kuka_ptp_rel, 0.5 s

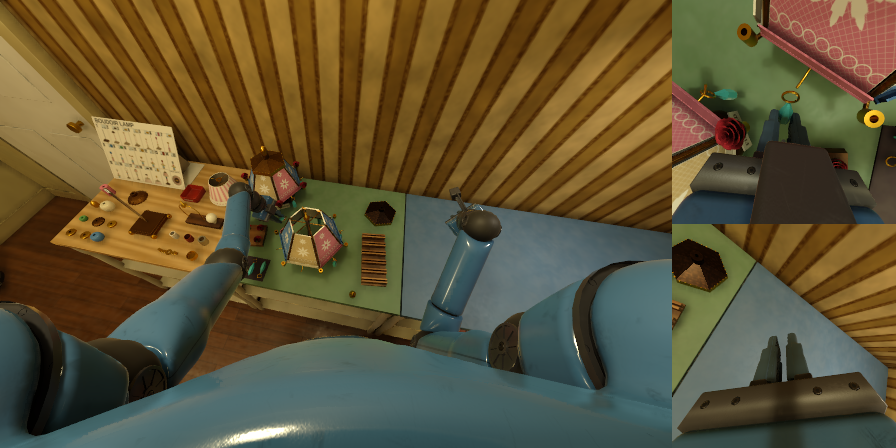R joints 28 0 128 0 -85 123, 489 -432 275, 60 -32 -74, 29 -77 57, 13. L joints 8 36 47 25 -81 -125, 652 205 85, 11 -40 -91, -90 34 -26, 17. Torso joints 732. Base. Camera 100 -5 884, 54 -3 -84, -6 -100 0

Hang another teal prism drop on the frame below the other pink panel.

L: PTP_REL {A1 -0.73, A2 -1.50, A3 2.08, A4 -0.14, A5 -0.63, A6 1.06}
L: GRIP(11.9)
